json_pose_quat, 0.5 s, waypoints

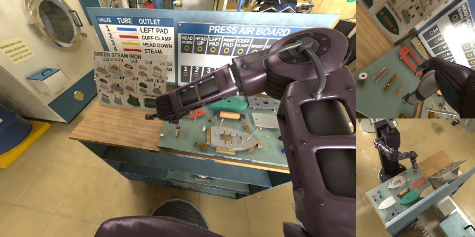R 443 90 111, 1 -20 -98, 100 9 0, 46, tips 13 -1 105, 13 80 106, 5 37 63, -8 34 56, -18 33 50. Base. Head 14 50. Camera 125 20 515, 63 16 -76, 25 -97 0
{"arm": {"position": [0.443, 0.090, 0.111], "rotation": [0.075, 0.672, 0.733, -0.071], "gripper": 0.046, "thumb": [0.013, -0.001, 0.105], "index": [0.013, 0.080, 0.106], "middle": [0.005, 0.037, 0.063], "ring": [-0.008, 0.034, 0.056], "little": [-0.018, 0.033, 0.050]}, "base": [0.000, 0.000, 0.000], "head": [0.250, 0.868]}

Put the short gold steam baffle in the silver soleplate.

{"arm": {"position": [0.442, 0.108, 0.057], "rotation": [0.077, 0.671, 0.734, -0.071], "middle": [0.005, 0.036, 0.063], "ring": [-0.008, 0.033, 0.055], "little": [-0.018, 0.033, 0.049]}}
